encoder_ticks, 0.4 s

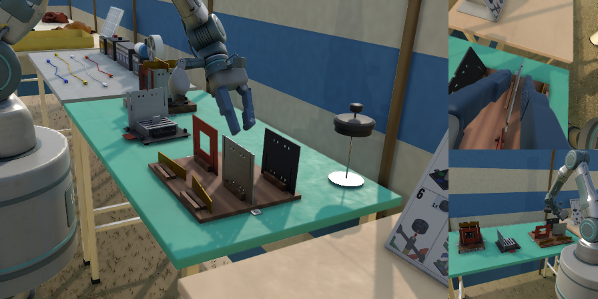R joints -10 30 115 124 -51 134, 542 -72 1032, 12 -63 -77, -99 -17 -2, 22. Torso joints 253. Camera 194 -995 1369, 30 88 -37, 95 -32 3
1933,2394,3353,3456,1471,3575,22,253

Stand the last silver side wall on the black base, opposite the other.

1938,2404,3357,3439,1482,3592,22,253
